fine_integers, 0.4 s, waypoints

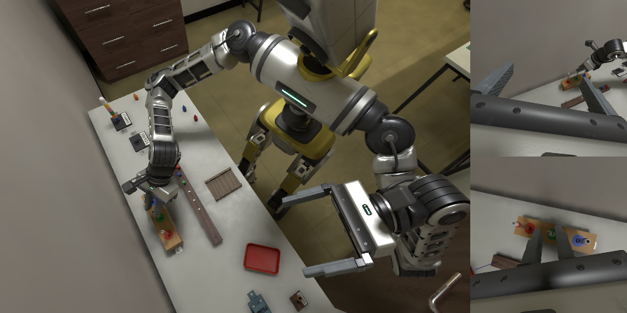R 539 -132 953, 55 11 -82, 18 -98 -1, 22. L 383 189 1244, 77 -56 -31, -64 -71 -30, 110. Base. Camera 499 133 1634, -34 -27 -90, -67 74 3
53917,-13217,95272,-29312,-2653,-9070,2200,38321,18880,124412,21428,-10978,17266,11000,0,0,0

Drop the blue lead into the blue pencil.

52787,-13164,96072,-29314,-2656,-9052,2200,38374,18954,124419,21427,-10981,17265,11000,0,3,2
